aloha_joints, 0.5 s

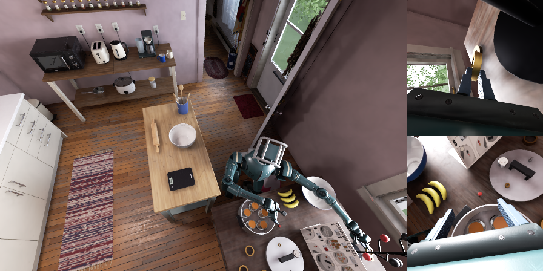R joints 118 14 -88 84 121 -63 -7, 443 117 230, 11 61 -79, 98 -18 0, 90. L joints 92 67 -119 24 -81 17 108, 503 875 43, 57 70 -44, -29 -34 -90, 14. Torso joints 207. Base. Camera 745 -439 1565, -55 -6 -83, -18 98 4
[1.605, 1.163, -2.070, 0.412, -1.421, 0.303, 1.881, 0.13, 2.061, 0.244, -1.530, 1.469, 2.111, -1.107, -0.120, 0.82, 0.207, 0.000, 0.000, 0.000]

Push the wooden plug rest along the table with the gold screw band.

[1.924, 1.355, -2.128, 0.788, -1.903, 0.515, 2.189, 0.07, 2.060, 0.244, -1.530, 1.469, 2.110, -1.106, -0.120, 0.82, 0.207, 0.000, 0.000, 0.000]
